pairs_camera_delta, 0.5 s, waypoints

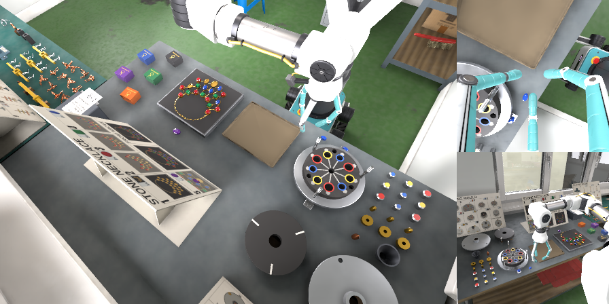R 244 -90 723, 6 46 89, 65 -69 31, 44, tips 0 -28 200, 24 14 199, -24 14 199. Base. Camera 668, -7 -46 -88

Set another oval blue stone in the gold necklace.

position x=+54 y=+33 z=+1 rotation rx=+1.0 ry=+9.1 rz=+17.4 thumb thumb_x=+0 thumb_y=+0 thumb_z=+0 index index_x=-1 index_y=+0 index_z=+0 middle middle_x=+0 middle_y=+0 middle_z=+0 | base forward=+0 left=+1 turn_left=+0.0
